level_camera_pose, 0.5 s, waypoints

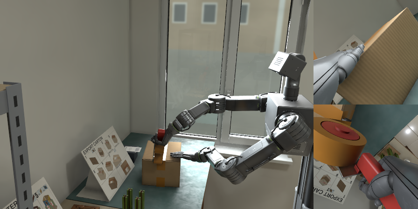R -10 571 1426, -95 14 29, 8 97 -21, 0, tips 17 39 100, 16 47 104, 5 22 75, -6 14 69, -15 19 67. L 166 793 1599, -41 88 24, 76 47 -44, 22, tips 46 -87 62, 22 -117 85, 4 -128 88, -16 -119 84, -34 -104 71. Base. Camera 1714, 1 26 96, 100 -2 0
R497643607405514529508597479000t500500500i500500500m500500500r500500500l500500500 L542698650459588524576547456022t500500500i500500500m500500500r500500500l500500500 B500500500

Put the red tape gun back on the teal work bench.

R499632607403519517519598496001t494512495i500487495m501496491r500497493l504501500 L545688648463588529577546455025i501496496m500499498r501498498l500499499
